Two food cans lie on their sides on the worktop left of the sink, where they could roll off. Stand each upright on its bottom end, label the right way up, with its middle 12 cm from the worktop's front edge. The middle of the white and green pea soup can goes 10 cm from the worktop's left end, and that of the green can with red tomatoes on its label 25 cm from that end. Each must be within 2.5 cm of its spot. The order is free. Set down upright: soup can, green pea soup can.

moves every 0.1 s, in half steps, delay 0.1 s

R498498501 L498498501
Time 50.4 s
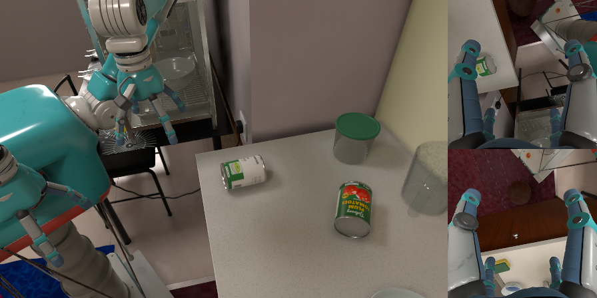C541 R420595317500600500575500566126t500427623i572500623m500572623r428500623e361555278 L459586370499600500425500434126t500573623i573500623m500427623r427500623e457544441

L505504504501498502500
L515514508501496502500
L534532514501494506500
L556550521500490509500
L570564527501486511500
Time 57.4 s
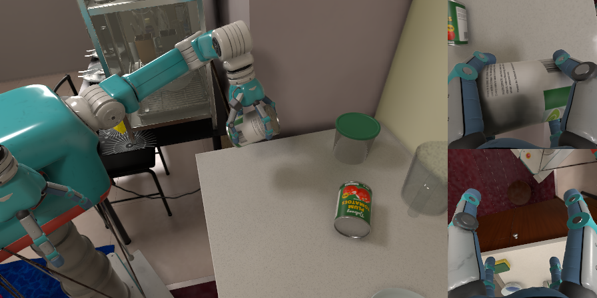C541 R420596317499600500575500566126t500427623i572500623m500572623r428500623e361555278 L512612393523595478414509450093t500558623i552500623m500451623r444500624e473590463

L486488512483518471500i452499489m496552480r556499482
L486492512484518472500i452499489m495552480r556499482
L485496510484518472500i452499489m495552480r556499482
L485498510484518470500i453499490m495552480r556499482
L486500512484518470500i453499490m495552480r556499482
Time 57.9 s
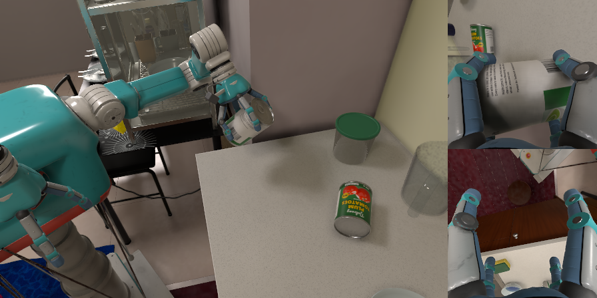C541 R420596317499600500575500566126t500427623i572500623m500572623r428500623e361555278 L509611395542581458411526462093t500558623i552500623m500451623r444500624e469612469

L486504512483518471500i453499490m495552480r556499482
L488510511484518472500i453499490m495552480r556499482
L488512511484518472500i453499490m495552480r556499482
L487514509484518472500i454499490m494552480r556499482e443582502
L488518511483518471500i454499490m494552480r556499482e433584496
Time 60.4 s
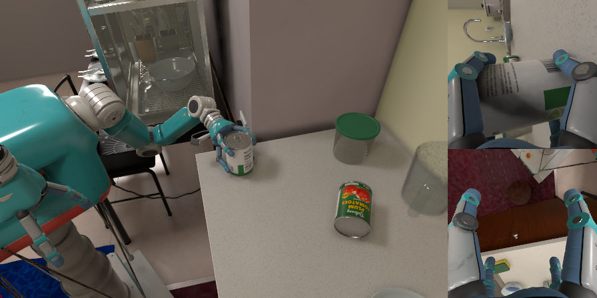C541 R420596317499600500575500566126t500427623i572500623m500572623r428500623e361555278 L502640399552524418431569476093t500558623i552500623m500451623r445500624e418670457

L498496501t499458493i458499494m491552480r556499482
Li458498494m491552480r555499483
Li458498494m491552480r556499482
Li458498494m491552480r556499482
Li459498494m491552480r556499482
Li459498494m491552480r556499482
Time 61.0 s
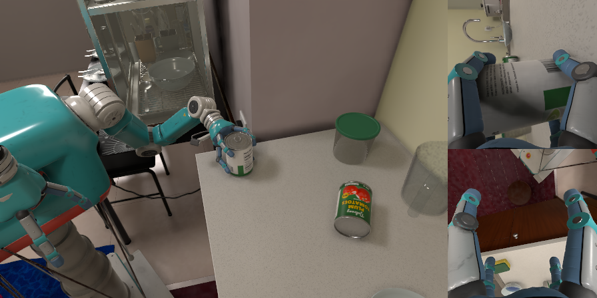C541 R420596317499600500575500566126t500427623i572500623m500572623r428500623e361555278 L502641399552524418431568477093t500558623i552500623m500451623r445500624e418670457

Lt499463496i465499496m492547484r550499487
Lt499485501i485499501m497521498r522499499
L499494503t500501500i500500501m500500501r499500500
Lt500502499i501500500m500498500r498500500
L498490501t500502499i501500500m500498500r498500500
L498480501t500503500i502500501m500498500r497500501
L496464505t500508500i509500500m500486500r489500500
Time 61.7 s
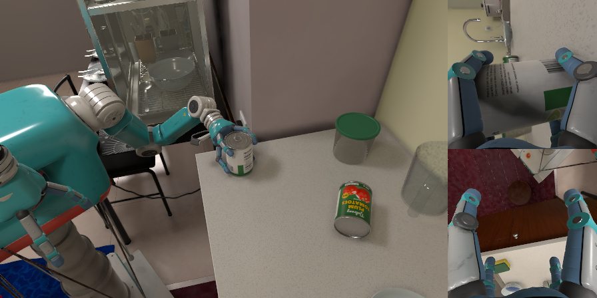C541 R420596317499600500575500566126t500427623i572500623m500572623r428500623e361555278 L502640400552524418431568476101t500562622i556500623m500448623r441500624e418669457

L494436510t500512500i519500499m500476498r486500499
L489412514t500508501i515500499m500479499r490500499
L488398515t500504500i508500499m500491499
L489398514
L498418501503498501500m500503501
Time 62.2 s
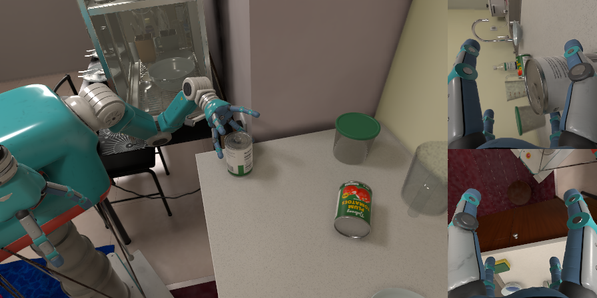C541 R420596317499600500575500566126t500427623i572500623m500572623r428500623e361555278 L500622402552524418431569477126t500573623i574500623m500424622r427500623e428662465

L511444483505496506500
L534470453511490512500
L552488426517486516500t500499501e601432495
L562498414521482519500e610420482
L565500412520482521500
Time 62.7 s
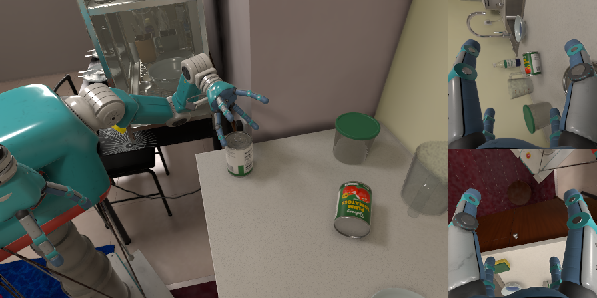C541 R420596318500600500575500566126t500427623i572500623m500572623r428500623e361555278 L507609394555536424427565478126t500573623i573500623m500427623r427500623e449645470

L565500417519482519500
L565502421519482519500
L564506429520482521500
L564508436520482521500e565398439
L559508445519484519500e555416431
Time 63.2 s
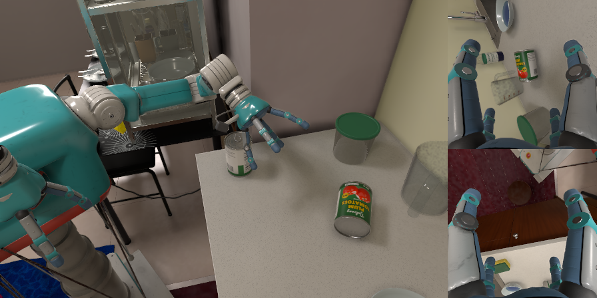C541 R420596317500600500575500566126t500427623i572500623m500572623r428500623e361555278 L525611372557559443419554476126t500572624i573500623m500427623r427500623e475618461

L556508456519484519500e546442427
L554508461519484519500e541472418
L555510463519484519500e539494406
L556516464519484519500
L556522469520484521500
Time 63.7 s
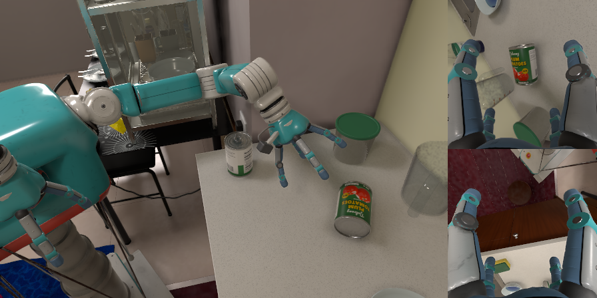C541 R420595317500600500575500566126t500427623i572500623m500572623r428500623e361555278 L541615360551578464414543472126t500572624i573500623m500427623r427500623e488604439

L552526475519484519500
L550536483519482519500
L549542490521482519500
L547544496521482519500
L538538500518484518500
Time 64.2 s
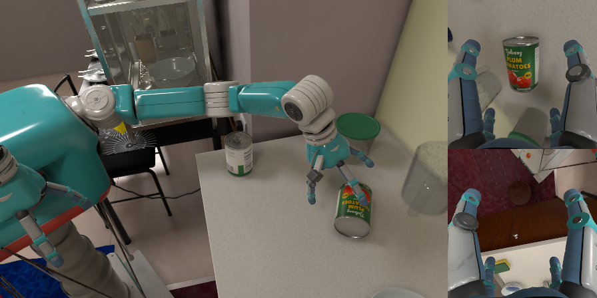C541 R420596317499600500575500566126t500427623i572500623m500572623r428500623e361555278 L555624355538592488412532465126t500572624i573500623m500427623r427500623e493603414

L526526502513490511500
L513512504508494507500
hold
L499498503
hold
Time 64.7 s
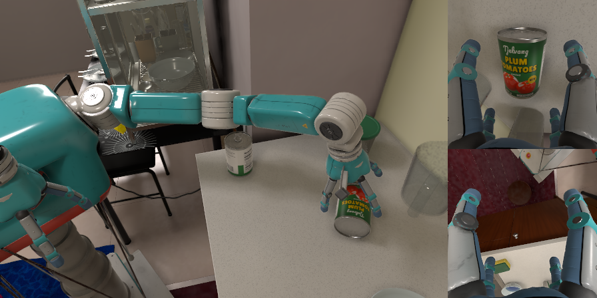C541 R420596317499600500575500566126t500427623i572500623m500572623r428500623e361555278 L561631355529596501412527461126t500572624i573500623m500427623r427500623e492599399

hold
hold
L501508497t500496500i495500500m500505500r504500500
L504524494t500495500r505500500
L508544489i495500500m500504500
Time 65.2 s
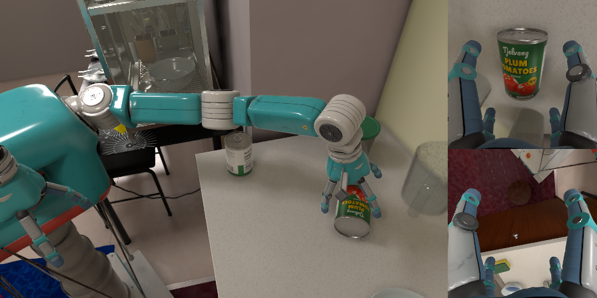C541 R420596317499600500575500566126t500427623i572500623m500572623r428500623e361555278 L562633355529596501412527461126t500570624i570500623m500430624r429500624e492599399

L512558489498500501500t500497500i495500500m500504500r504500500
L512554494t500497500i495500500m500504500r504500500
L510540497500500500500i495500500m500504500r504500500
L505522497t500498500i496500500m500504500r504500500
L504510498t500497500i496500500m500504500r504500500
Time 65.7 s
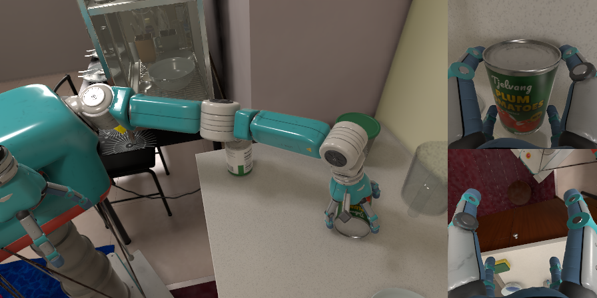C541 R420596317499600500575500566126t500427623i572500623m500572623r428500623e361555278 L565646353529596501412527461115t500565624i562500623m500436624r436500624e491604394

Li496500500m500504500r504500500
L499498503t500497500i496500500m500504500r504500500
Lt500497500i495500500m500500499r500500499
Lt500497500i495500500m500498500r499500500
Lt500500499i499500500m500501500r501500500
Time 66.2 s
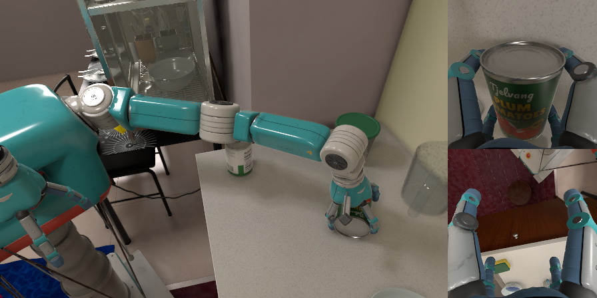C541 R420596317499600500575500566126t500427623i572500623m500572623r428500623e361555278 L565647352529596501412527461108t500560624i557500623m500439623r439500623e490604393

L498496501t500486501i477500500m500524501r526500501
Lt500469498i455500492m500548493r547500493
Lt500458493i442500480m500560482r560500482
Li443500480
hold
Li445500481
hold
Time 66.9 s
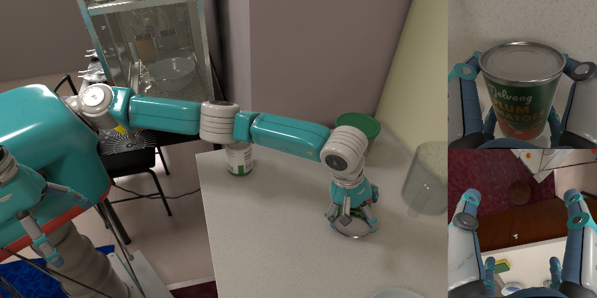C541 R421596317499600500575500566126t500427623i572500623m500572623r428500623e361555278 L565647352529596501412527461098t500555623i553500623m500444624r444500623e490604393

hold
hold
L499494503
L499492503
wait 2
L496486502
L493474499
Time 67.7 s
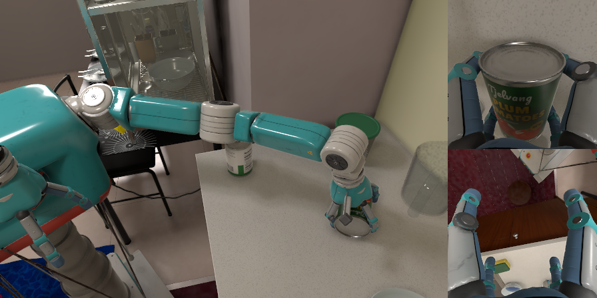C541 R421596317499600500575500566126t500427623i572500623m500572623r428500623e361555278 L565647352529596501412527461098t500555623i553500623m500444624r444500623e490604393

L484454495495496496500
L472430490494490492500
L458414488488482486500e509502545
L447408480484478481500
L443418477483474480500
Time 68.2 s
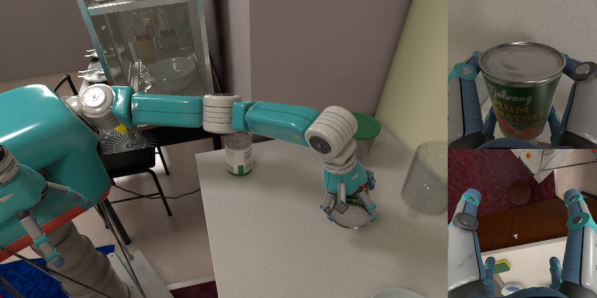C541 R421596317499600500575500566126t500427623i572500623m500572623r428500623e361555278 L559632349536593498419531451098t500555623i553500623m500444624r444500623e492603400

L443430477483474480500
L447448480483474480500i445499481m501558482r556499483
L450458481481474481500i445499481m501558482r556499483
L453462484480474479500i445499481m501558482r556499483e501496515
L454464485482472478500i445499481m502558482r556499483e501482515
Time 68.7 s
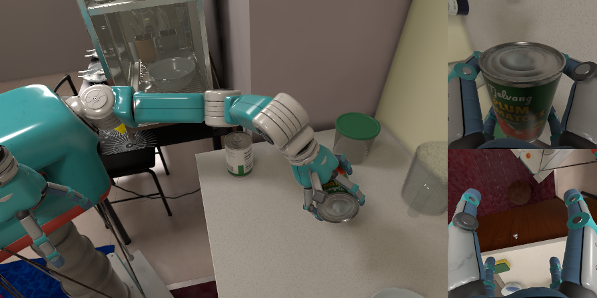C541 R421596317499600500575500566126t500427623i572500623m500572623r428500623e361555278 L545617343555583494440534428098t500555623i553500623m500444624r444500623e493604407

L455468487483472480500t500462494i445499481m502557482r556499483e501472511
L456470489481474481500i445499481m502557482r556499483e501468506
L459474490481474481500i445499481m502557482r556499483e499472507
L460476492483474480500i445499481m502557482r556499483e499470498
L461478493483474480500i445499481m502557482r556499483e499470494
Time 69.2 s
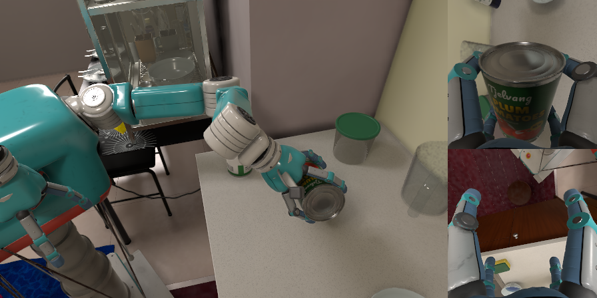C541 R421595317499600500575500566126t500427623i572500623m500572623r428500623e361555278 L535610340572570497467530410098t500555623i553500623m500444624r444500623e493597410

Re498502501 L461486498483472480500i445499481m502557482r556499483e498472492
L463484499481472481500i445499481m502557482r556499483e497472490
L465488502481472481500i445499481m502557482r556499483e496474484
L468488503482474478500i445499481m502557482r556499483e495472482
L468492503483474480500i445499481m502557482r556499483e495474482
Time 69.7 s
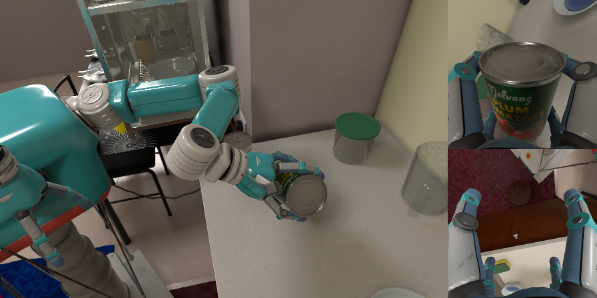C541 R421595317499600500575500566126t500427623i572500623m500572623r428500623e361555278 L526607339584554507497518402098t500555623i553500623m500444624r444500623e492590407

L469496505483474480500i445499481m502557482r556499483e493466477
L470498507483474480500i445499481m502557482r556499483e485442472
L471502510481472481500i445499481m502557482r556499483e479426473
L472504512481472481500i445499481m503557482r556499483e474426466
L475506513481474481500i445499481m503557482r556499483e471434461
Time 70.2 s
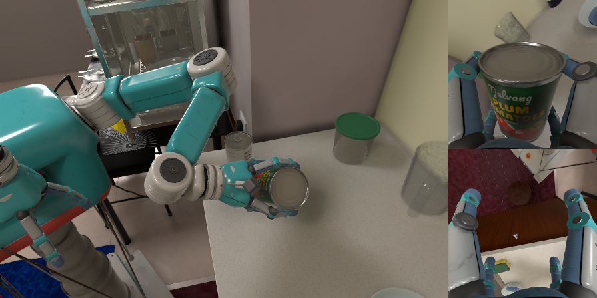C541 R420596317499600500575500566126t500427623i572500623m500572623r428500623e361555278 L518608341590539521523500403098t500555623i553500623m500444624r444500623e489577401

L479508515483474480500i445499481m503557482r556499483e469444457
L480510517483472480500i445499481m503557482r556499483e467454454
L481514519480472479500i445499481m503557482r556499483e468464451
L481516521480472479500i445499481m503557482r556498483e472474454
L483518524483474480500i445498481m503557482r556498483e473482456
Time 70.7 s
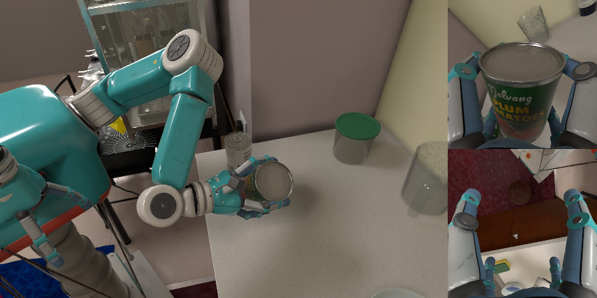C541 R421596317499600500575500566126t500427623i572500623m500572623r428500623e361555278 L513611346589526538544477413098t500555623i553500623m500444624r444500623e481563389

L484522526483474480500i445498481m503557482r556498483e475490456
L484524526480474479500i445498481m503557482r556498483e480498461
L488526529481472481500i445498481m503557482r556498483e483506464
L489530531483472480500i445498481m503557482r556498483e488510468
L490534532483474480500i445498481m503557482r556498483e494518471
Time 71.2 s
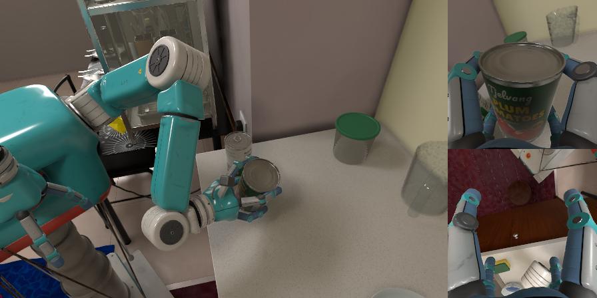C541 R421596317499600500575500566126t500427623i572500623m500572623r428500623e361555278 L510619353581516556557454432098t500555623i553500623m500444624r444500623e475561378

L491542534483474480500i445498481m503557482r556498483e501528475
L494548537481474481500i445498481m503557482r556498483e505536479
L497552533483474480500i445498481m503557482r556498483e510542484
L498546526487480484500i445498481m503557482r556498483e512542489
L498534517490486489500i445498481m503557482r556498483e509534491
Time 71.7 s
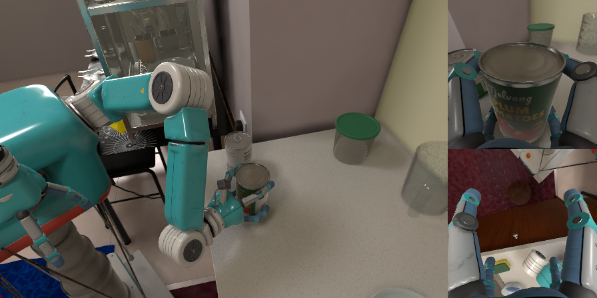C541 R421596317499600500575500566126t500427623i572500623m500572623r428500623e361555278 L508632362568512572559433455098t500555623i553500623m500443624r444500623e475569371

L497518508i445498481m503557482r556498483e504518494
L497508504i445498481m503557482r556498483
Li445498481m503557482r556498483
Li445498481m504557482r555498483
Li445498481m504557482r555498483
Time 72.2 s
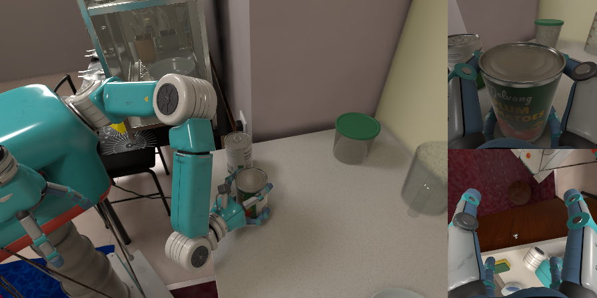C541 R421596317499600500575500566126t500427623i572500623m500572623r428500623e361555278 L508637364566512574559430459098t500555623i553500623m500443624r444500623e477574370

Li445498481m504557482r555498483
L498496501i445498481m504557482r555498484
L498500501i445498481m504557482r555498484
L499504503i445498481m504557482r555498484
L499506503i445498481m504557482r555498484
L499508503i445498481m504557482r555498484
L498508501i445498481m504557482r555498484
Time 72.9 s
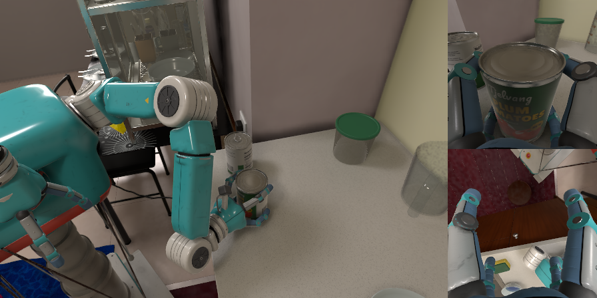C541 R421596317499600500575500566126t500427623i572500623m500572623r428500623e361555278 L508638364566512574559430459098t500555623i553500623m500443624r444500623e477575370

L498506501i445498481m504557482r555498484
L498506501i445498481m504557482r555498484
L498508501i445498481m504557482r555498484
L498494501i445498481m504556482r555498484
Li445498481m504556482r554498484
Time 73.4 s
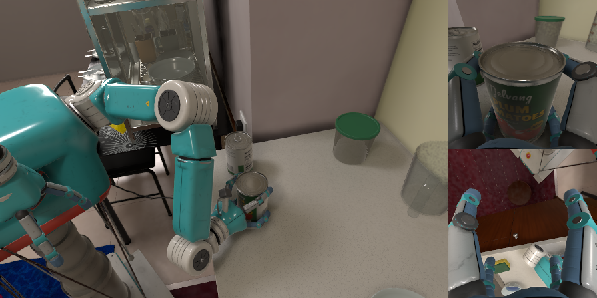C541 R420595317500600500575500566126t500427623i572500623m500572623r428500623e361555278 L508640364566512574559430459098t500555623i553500623m500444624r444500623e477577369

Li445498481m504557482r555498484
L498496501i445498481m504557482r555498484
Li445498481m504557482r554498484
Li445498481m504557482r554498484
Lt500476499i464498494m503537495r535498496
Lt500496501i493500501m501507501r506500501
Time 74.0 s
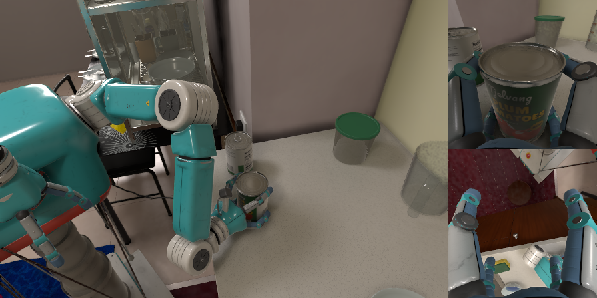C541 R421596317499600500575500566126t500427623i572500623m500572623r428500623e361555278 L508640364566512574559430459098t500555623i553500623m500444624r444500623e477576369

L498494501t500501500i501500500m500499500r499500500
L498492501t500502500i502500500m500498500r498500500
L498488501t500502500i502500500m500497500r498500500
L495478498t500505500i506500500m500495500r495500500
L491464496t500515500i516500500m500487500r486500500
L486446489i519500498r486500499e481456498
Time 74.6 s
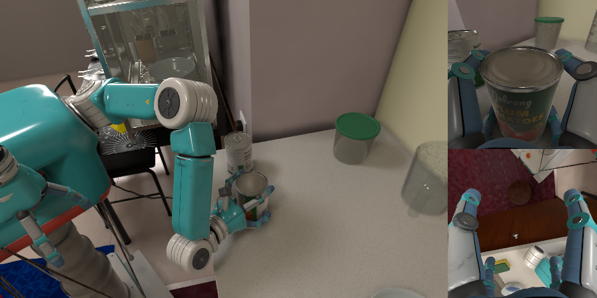C541 R421596317499600500575500566126t500427623i572500623m500572623r428500623e361555278 L508638364566512574559430459109t500560623i559500623m500438623r439500623e477575370

L483432484i511500499m500493500r492500500e470444493
L480416479t500502500i502500500m500499500r499500500e463436494
L477408478e459432499
L476408479i498500501e454434499
L478416480e454442499
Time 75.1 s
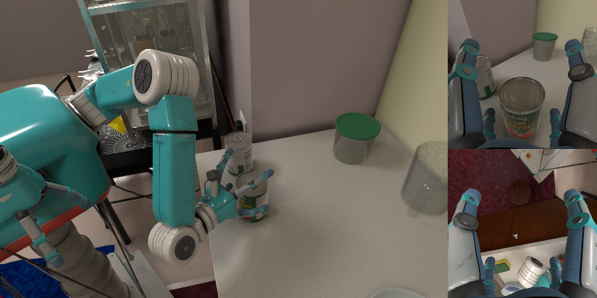C541 R420596317499600500575500566126t500427623i572500623m500572623r428500623e361555278 L504619359566512574559430459126t500573623i574500623m500427624r427500623e469559369

L482424482i499500500e458450501
L484436486e465460502
L488456490e475476499
L493474495e486486498
L497488499
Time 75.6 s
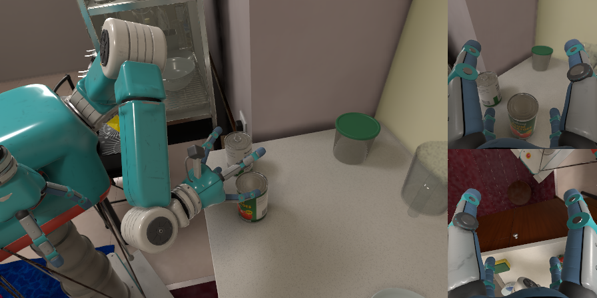C541 R420596317499600500575500566126t500427623i572500623m500572623r428500623e361555278 L499601354566512575559430459126t500573623i572500623m500427624r427500623e459547369

hold
hold
hold
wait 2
L498500501
hold
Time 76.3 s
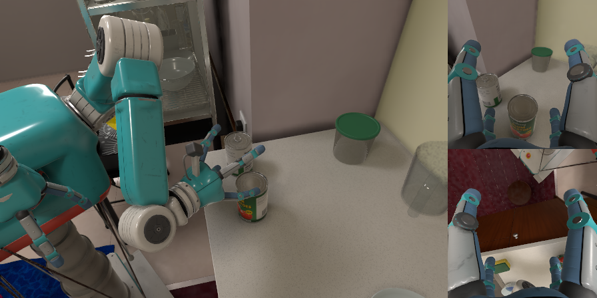C541 R420596317499600500575500566126t500427623i572500623m500572623r428500623e361555278 L499600354566512575559430459126t500573623i572500623m500427624r427500623e458546369

hold
hold
hold
hold
hold
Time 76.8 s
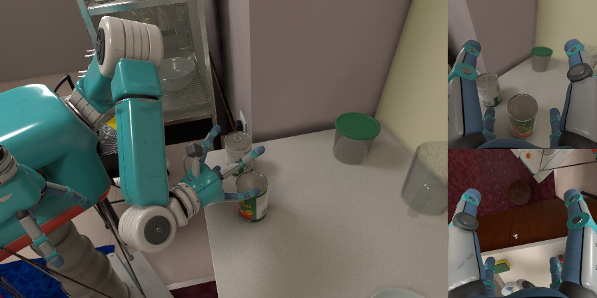C541 R420596317499600500575500566126t500427623i572500623m500572623r428500623e361555278 L499600354566512575559430459126t500573623i572500623m500427624r427500623e458546369

hold
hold
hold
hold
hold
